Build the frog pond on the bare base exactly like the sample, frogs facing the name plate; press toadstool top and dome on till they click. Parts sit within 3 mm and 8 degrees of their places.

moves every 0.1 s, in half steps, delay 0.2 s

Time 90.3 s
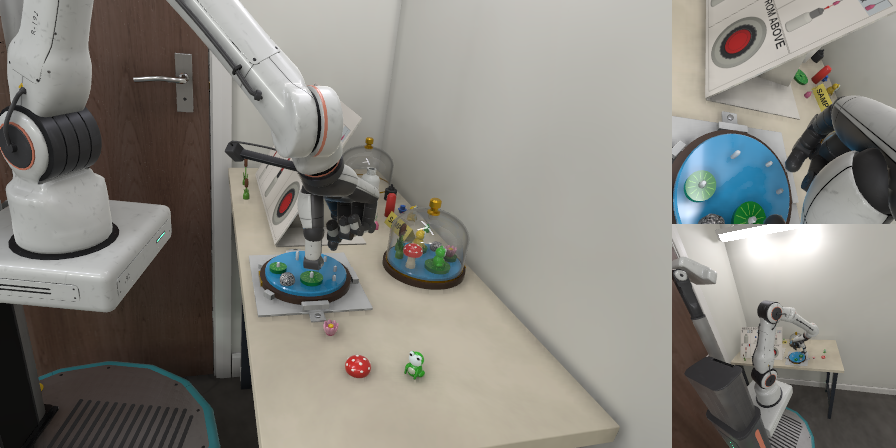C524 R506597433505600499533499594032t522529660i522604661m509562605r486558593l470555585e415474431

R557482591505466509500
R555488595505464509500
R546494597504464507500
R535498602501464504500
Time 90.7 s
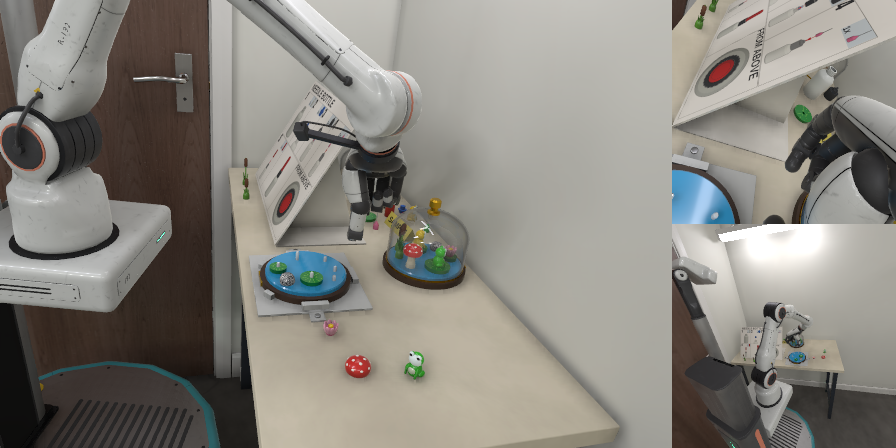C524 R517593450499600501510499599032t522529661i522604662m509562605r486557593l470555585e430480433

R520498604501464502500
R509498600503464497500
R506500590503466492500
R506504584504466489500
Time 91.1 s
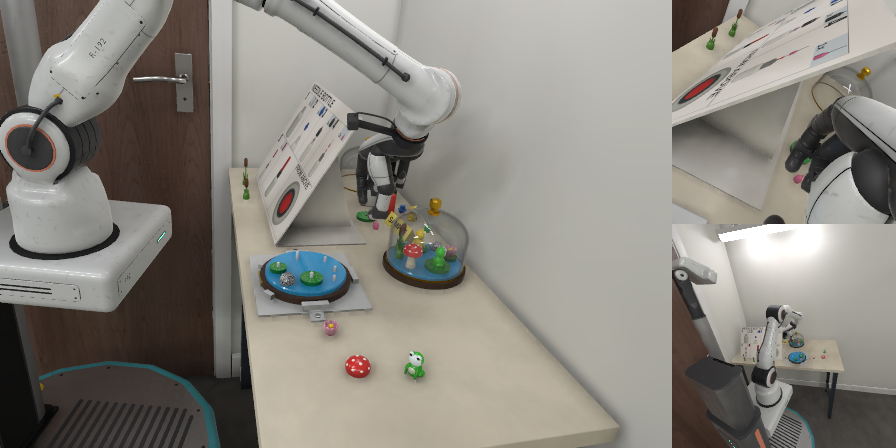C524 R525593475495600500478499598032t521529661i522604662m509562605r486557593l470555585e444488441

R508508580505466488500
R509514579507464489500
R510520573507466489500
R509528566507468489500
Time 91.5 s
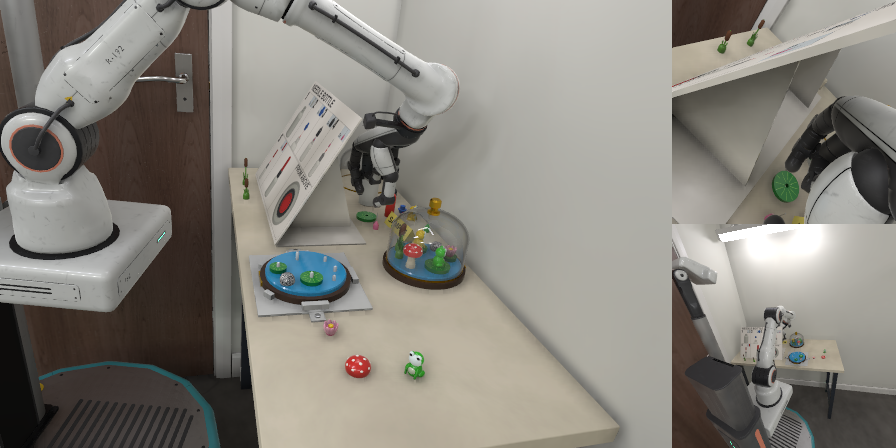C524 R527594491501600501456499590032t521529661i522604662m509562605r486557593l470555585e450493450

R506530553508470491500
R504526536508478494500
R503518521505488496500t501500500
R499506508503494497500
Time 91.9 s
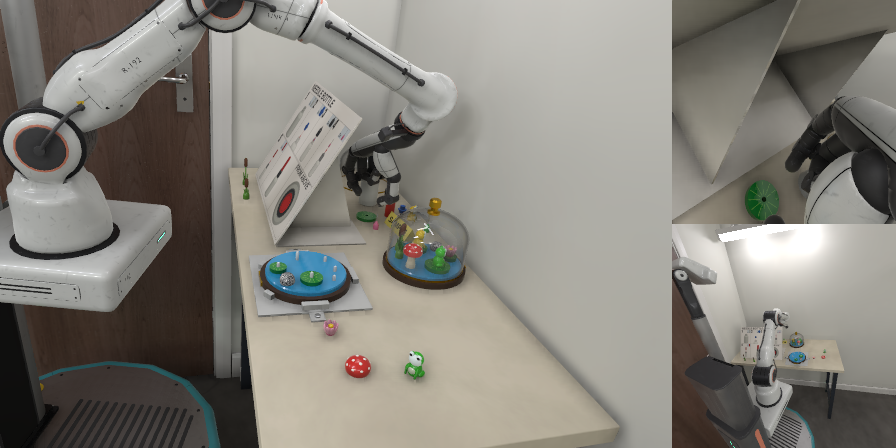C524 R529601507507599507433500574032t521529661i522604662m509562605r486557593l470555585e456501457

hold
hold
R499498498
hold
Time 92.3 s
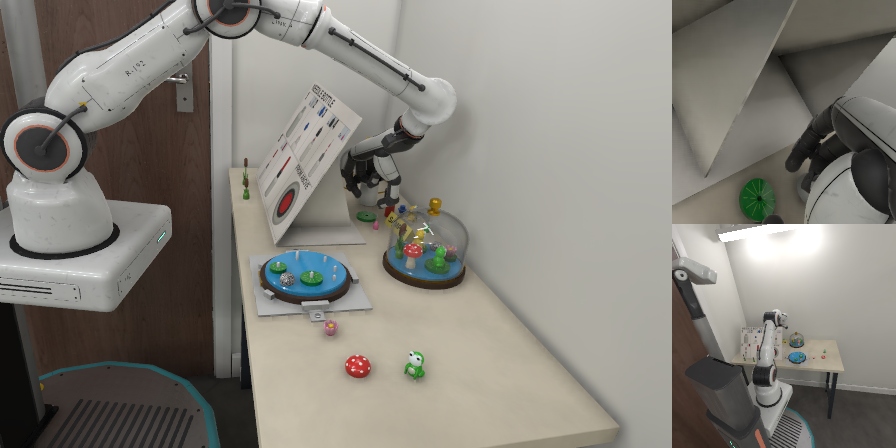C524 R530603510508599509430499571032t523529661i522604662m509562605r486557593l470555585e457503459

hold
R499498496
hold
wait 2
R496510498
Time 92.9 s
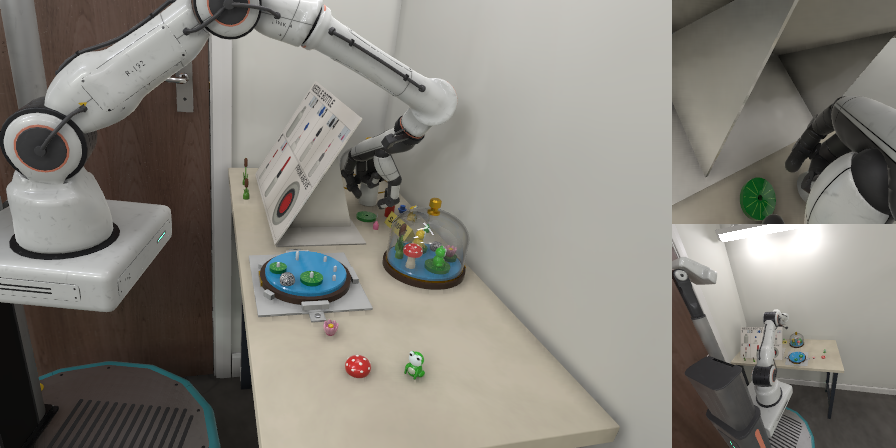C524 R530603509508599509430499572032t523529661i522604662m509562605r486557593l470555585e457503459

R495524497
R496534495500498497500
R497534497
R499526498502498499500
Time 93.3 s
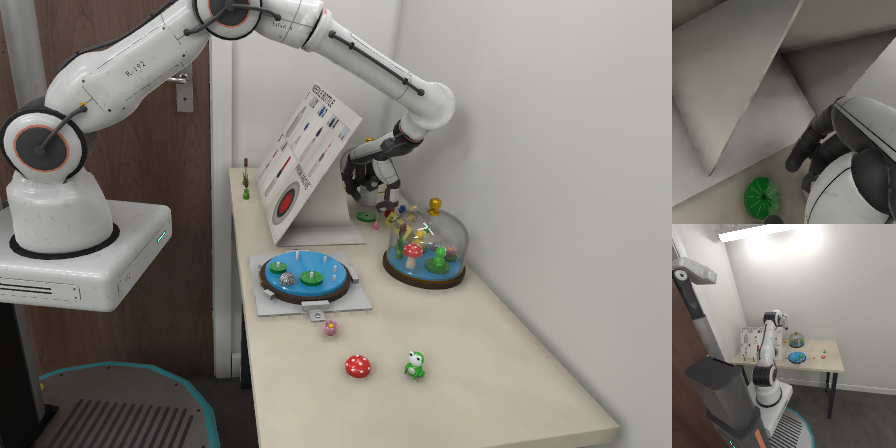C524 R529606509508599509430499572032t523529661i522604662m509562605r486557593l470555585e458503459

R499518498t501502495i501498495
R499512498t501504494i501495495
R499508498
R499504498t500503498i500496499
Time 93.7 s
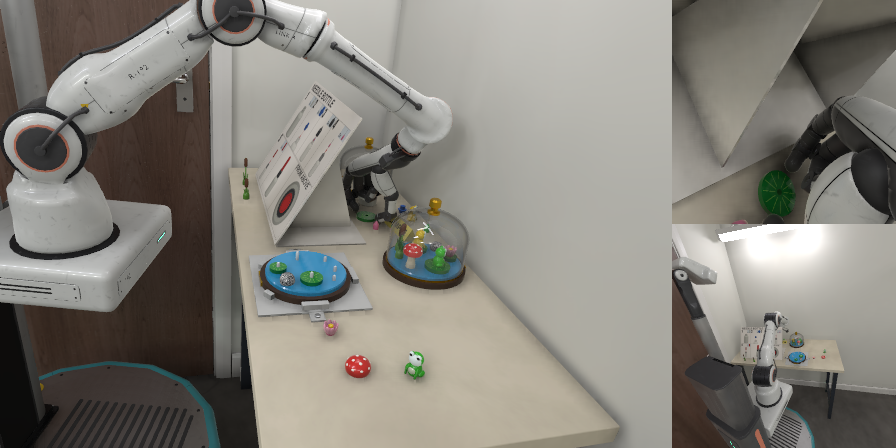C524 R529611509509599510429500571032t523529661i522604662m509562605r486557593l470555585e459505459

R499504498i501495499
Rt500502500i501495500
Rt499499502i500499500
Rt500502501i500497499m500500498r500500498l500500498
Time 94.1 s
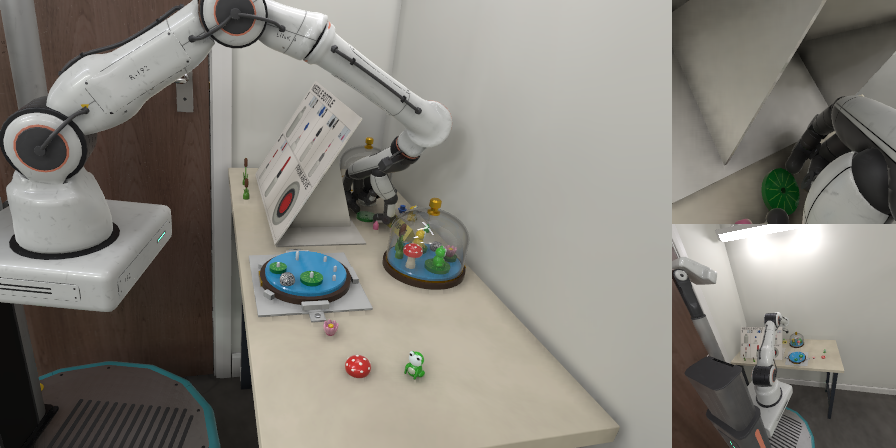C524 R529613509509599510429499571025t523533655i524599656m509562605r486557593l470555585e460506459

Rm500500496r500500496l500500496
R497502497t501505498i501495499m500499495r500500496l501500496
R497498497m500500495r500500496l501501497
R497494497m500500496r500501497l501501497
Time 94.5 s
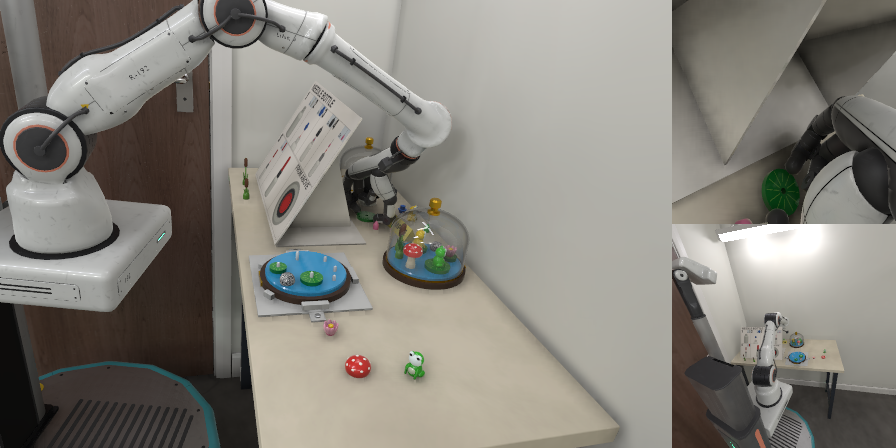C524 R530613509509599510429500571025t523533656i524598656m509562604r486557592l470555584e460506459

R502480496500502500500m500501497r500501497
R506464495500508500500
R518444487499516498500t500504499i500495499m500500499l500501499
R529432478499526498500t500505499m500500498r500501498l500501498
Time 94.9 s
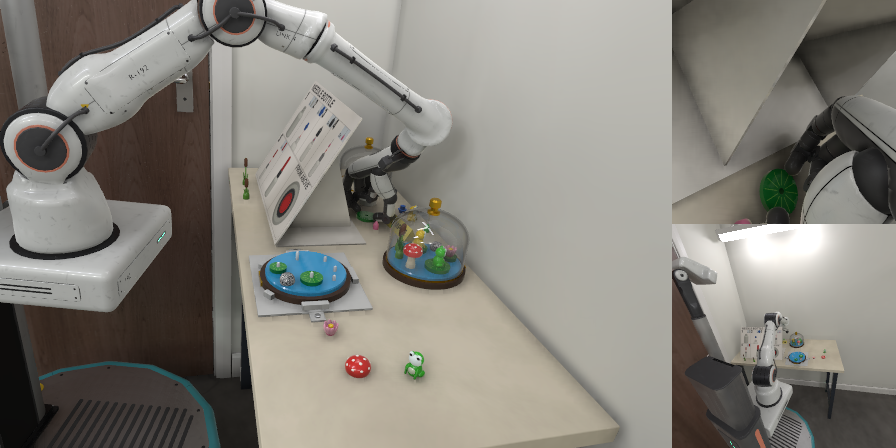C524 R530612509509599510430500571023t524535655i524596656m509562598r486558587l470556579e459505459

R535430470499532498500t501506498i501494498m500500497r500501497l500501498
R535436467499536498500
R530446467499536498500t501508497i501493498m500501497r499501497l500501498
R523454465499536498500
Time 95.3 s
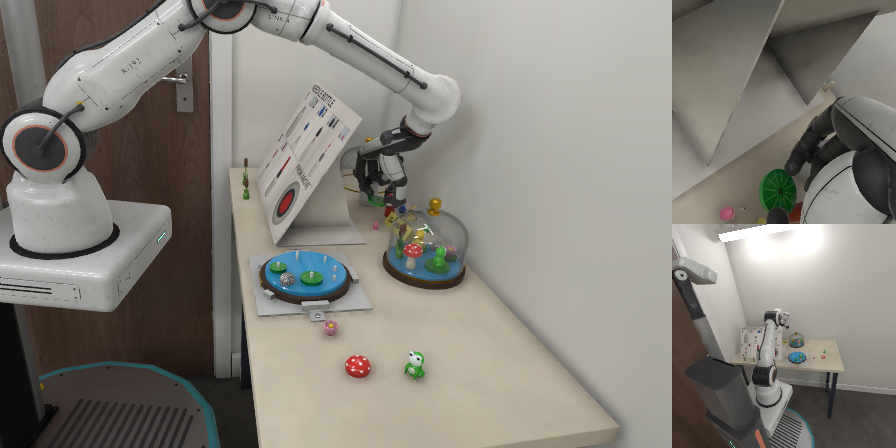C524 R536599505511599506443501582023t524535655i524596656m509562596r486559585l469558577e456500455

R516464463499536498500t500509497i501492498m500501496r500501497l500501497
R513468460499538498500
R509474461499536498500m500501497r500502498
R506476461499536498500
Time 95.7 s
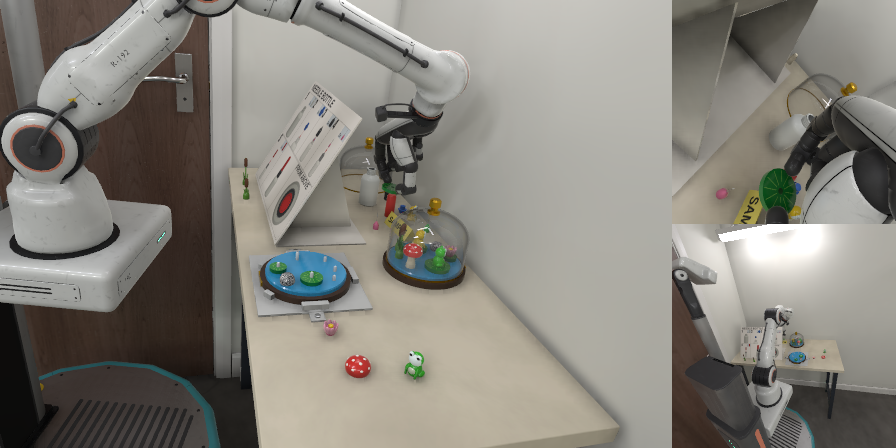C524 R542589497513599502469503595023t524535655i524596657m509563592r486560582l469559575e451494451

R503478458497536500500
R500480457497536500500
R498484457497538500500
R495486457499538498500
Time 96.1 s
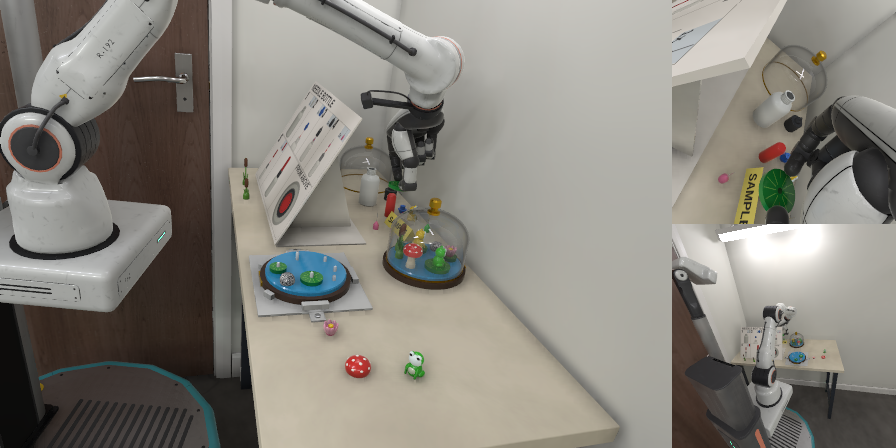C524 R544584488512599497496504600023t524536655i524595657m509564589r486561580l469559573e444488447

R493488458499536498500
R491488458497536500500
R489490459497534500500
R487490461497536500500
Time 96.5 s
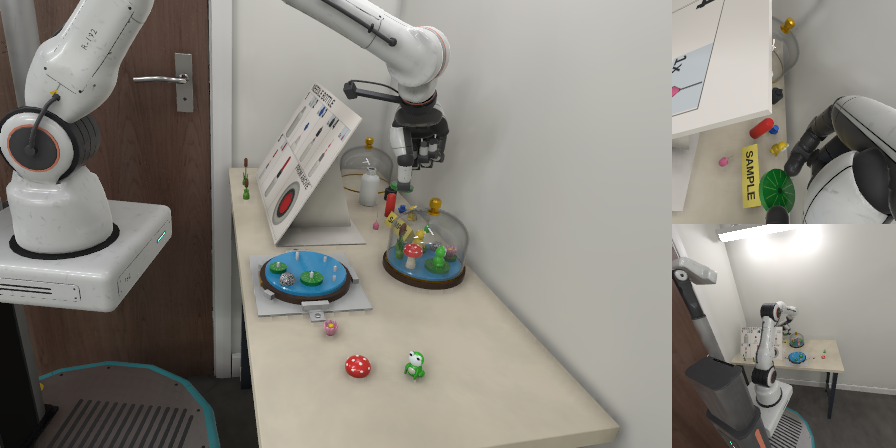C524 R543582479510599492525505597023t524536655i524595657m509564589r486561580l469559573e436483444

R486492462497536500500
R485494460498536501500
R483496462498536501500
R480496464497536500500
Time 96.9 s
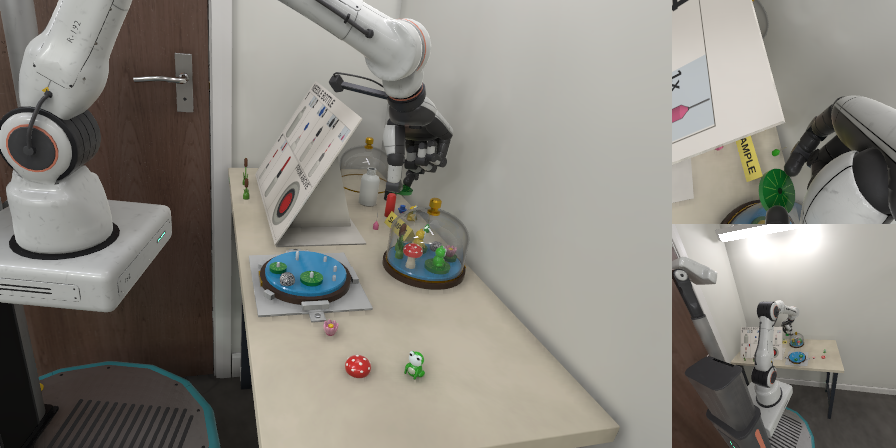C524 R541580470506599489551507586023t524536655i524595657m509564589r486561580l469559573e427478443

R476496465497536500500
R474498467496536501500
R474500470497536503500
R472500471497534500500
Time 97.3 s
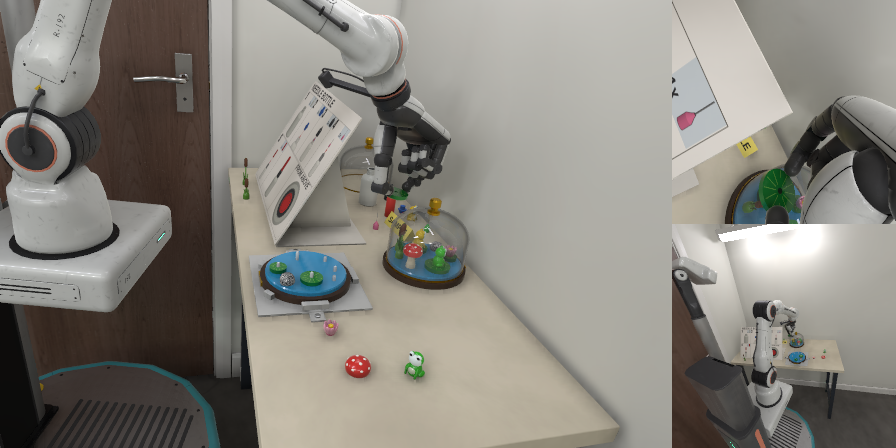C524 R537580463502599487570507571023t524536655i524595657m509564589r486561580l469559573e419475442

R470502471497536500500
R468502475497536500500
R468504478497536500500
R465506477497536500500
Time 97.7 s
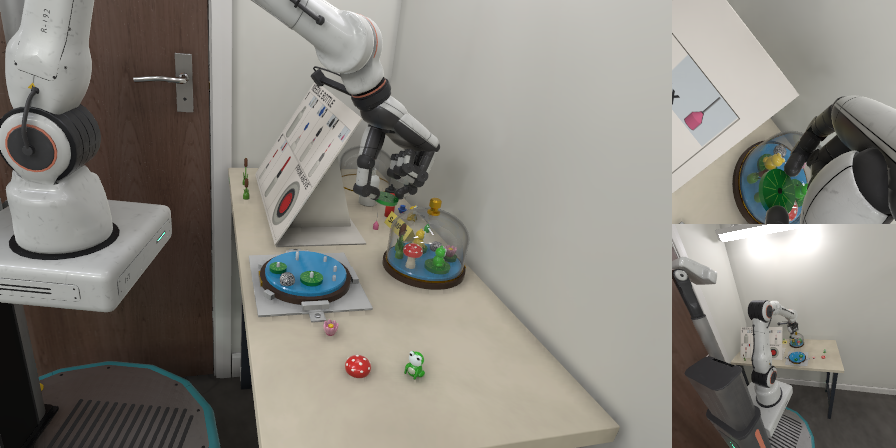C524 R531581455497599487589509545023t524536655i524595657m509564589r486561580l469559573e410472442

R464508476497536500500
R462510477497536500500
R459512480496536501500
R459512483496536501500
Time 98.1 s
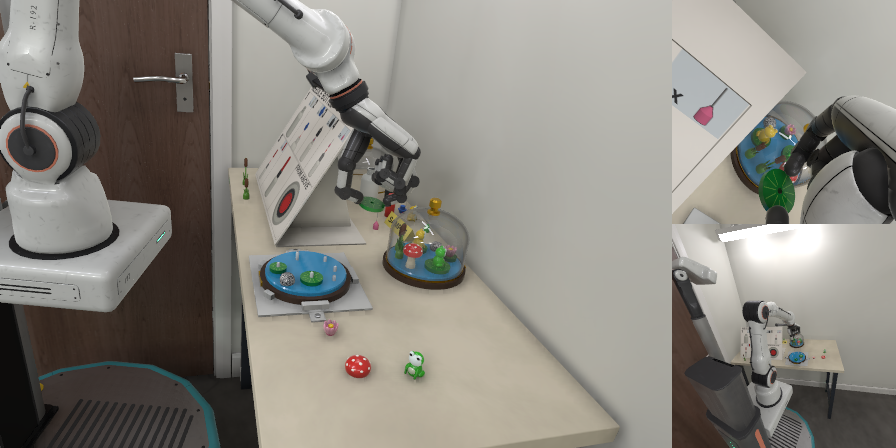C524 R523582450494599488598508519023t524536655i524595657m509564589r486561580l469559573e402471442

R459514483497536500500
R459516483496536498500
R457520484496536498500
R456520485496536498500
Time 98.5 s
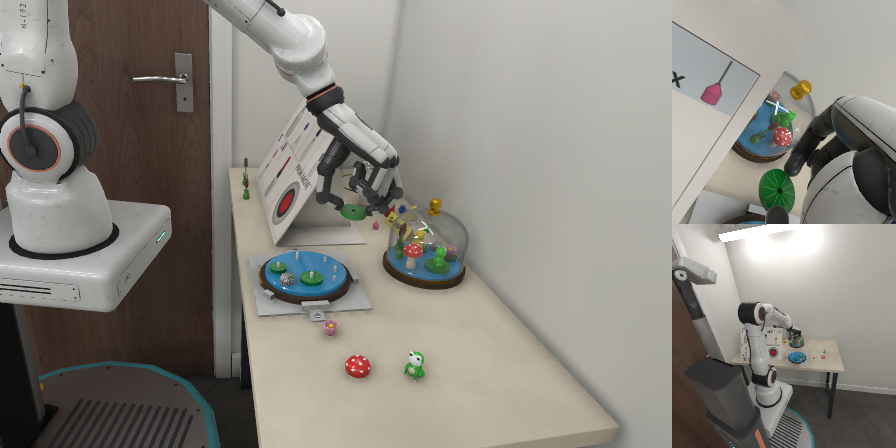C524 R515585446491599489599508491023t524536655i524595657m509564589r486561580l469559573e395470442

R456522485496536501500
R454524486494538500500
R456526488496538498500
R457526490496536498500
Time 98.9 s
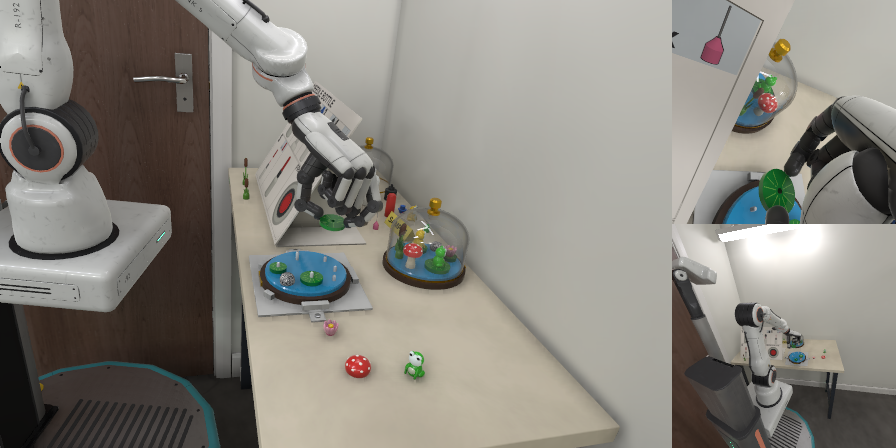C524 R505590443490599490593506464023t524536655i524595657m509564589r486561580l469559573e391470441

R458526491496534501500
R459526493496532501500
R472524495496524501500
R480522496496516501500t499507498i501491496r500500499l501501499
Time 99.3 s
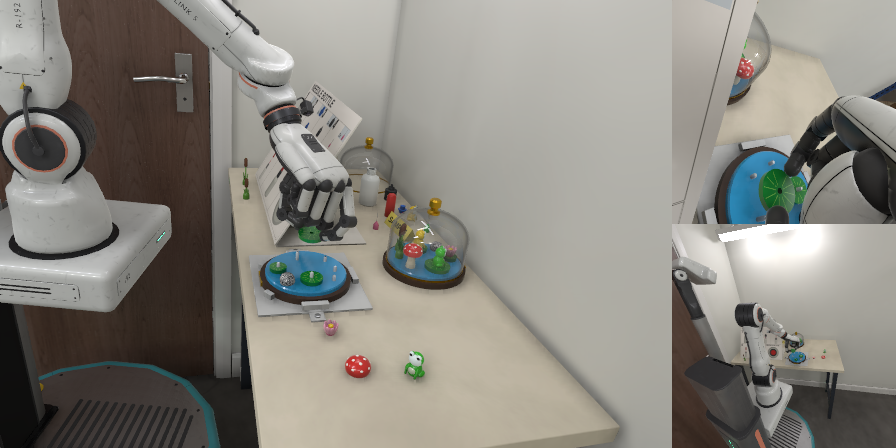C524 R497594441490599491581503442023t524536655i524595657m509564589r486561580l469559573e391470441

R490514498
hold
hold
hold
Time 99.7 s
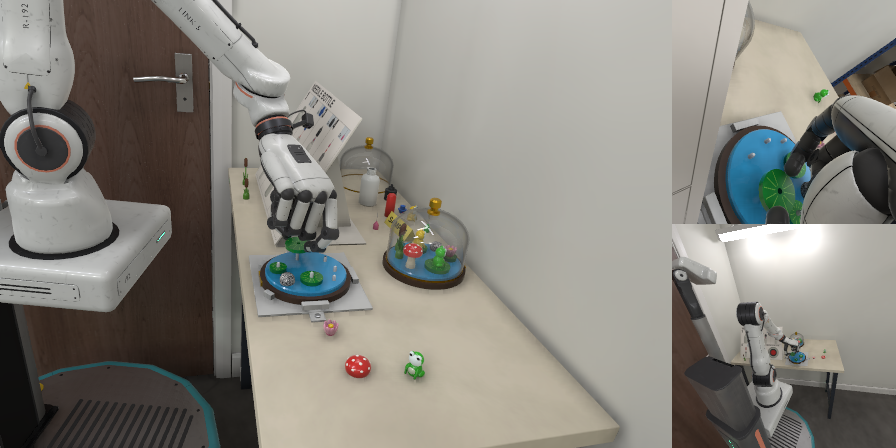C524 R491600440489599490571500429023t524535655i524595657m509564589r486561580l469560572e394470442

R499500498
R500506500
R500508500
R500508500
R499508498
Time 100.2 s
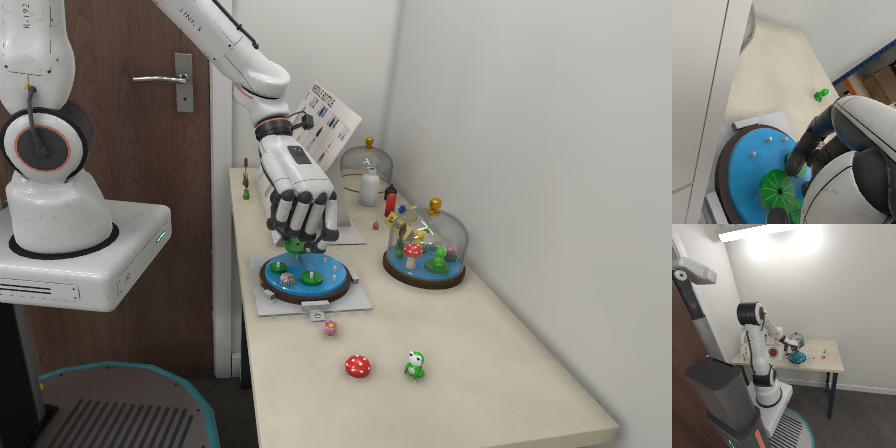C524 R491600440488599489571501430023t523535655i524595657m509564589r486561579l469560572e395470443

R499510498
R500510500
R500508500
R499508498
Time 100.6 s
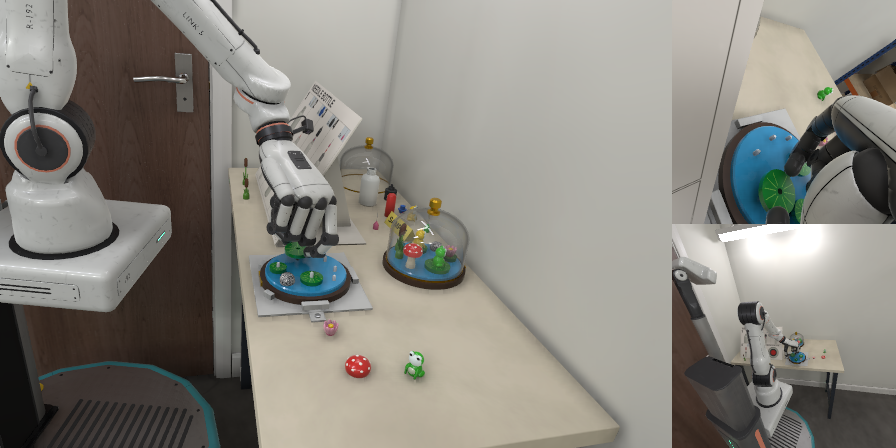C524 R491602440488599489571501430023t523535655i524595657m509564589r486561579l469560572e396470443

R499508498
R500510500
R500510500
R499506498
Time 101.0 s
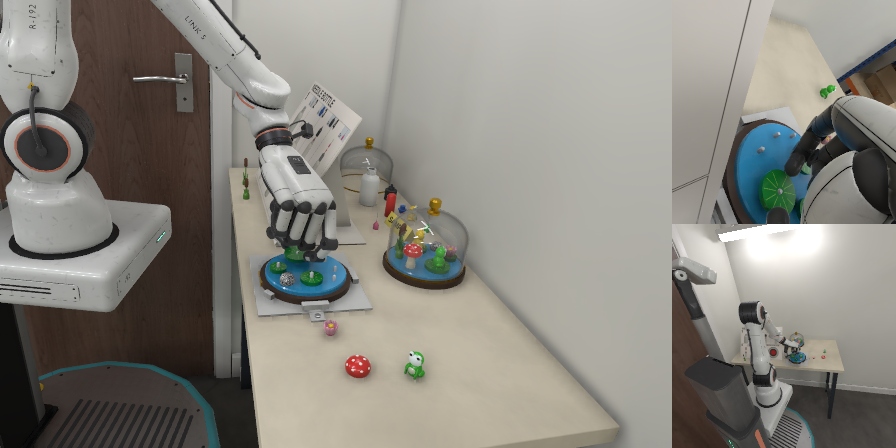C524 R491604440488599489571501430023t523535655i524595657m509564589r486561579l469560572e398470444

R499502498
hold
hold
R499498498t501504499i501496499
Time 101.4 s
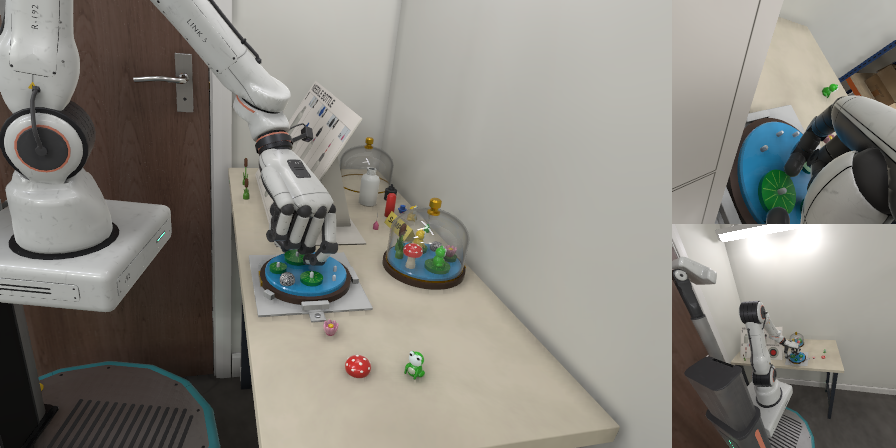C524 R491606440489599489571501430023t523535655i524595656m509564589r486561579l469560572e399471444

R499496498t500501500i500499500
R500496500t500499500i500501500
R500496500t499498500i499502500
Rt499497500i499503500
Rt499494504i499507503m500499505r500499502l500499502
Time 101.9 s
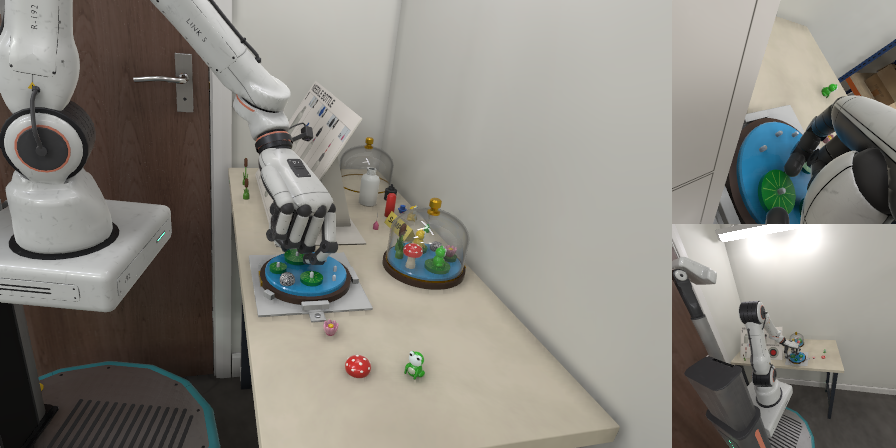C524 R491605440489599489571501430023t523535655i524595657m509564589r486561579l469560572e399471444

Rt500496502i499506502m500499508r500497509l501497507
Rt500498502m500499508r500499507l501498505
R499496498m500500508r500499504l501497508
R503482500502500499500t500501500m500499507r500497505l500498506
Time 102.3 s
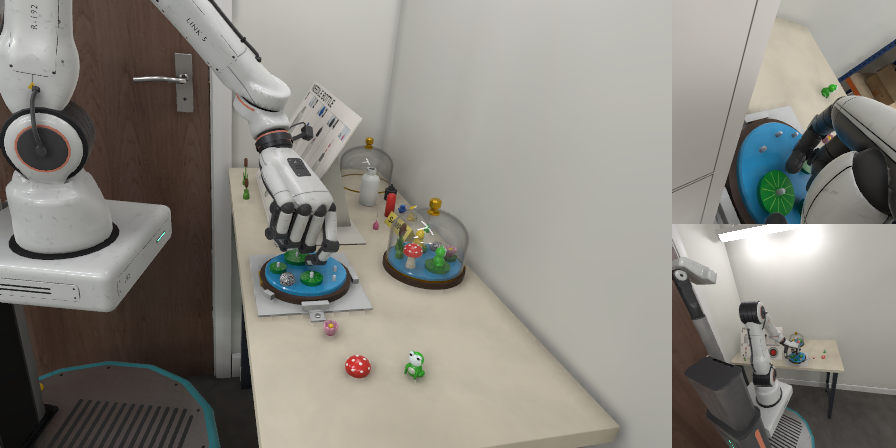C524 R491605440489599489571501430031t522529658i523601659m509563594r486560582l469558575e399471444

R510464502503500500500t501504497i501497498m500499507r500498507l501499506
R532448510508500501500t501509497i501492498
R557440514514500501500t500501500i500499500
R578440520515500503500t500503498i500498498m500500499r500501499l500500499
